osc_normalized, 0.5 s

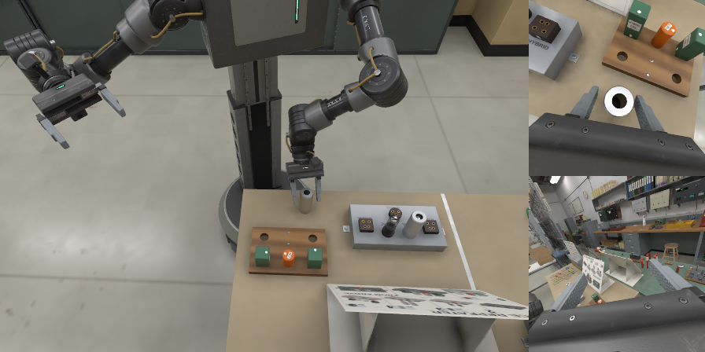R 442 -467 518, 89 44 -12, 44 -90 -1, 110. L 463 3 68, 61 -11 -79, -19 -98 0, 64. Camera 1013 -280 967, -60 16 -79, 30 95 -4

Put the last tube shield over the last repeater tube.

[0.000, 0.000, 0.000, 0.000, 0.000, 0.000, -1.00, 0.015, -0.002, -0.016, 0.007, 0.000, 0.006, 0.57]
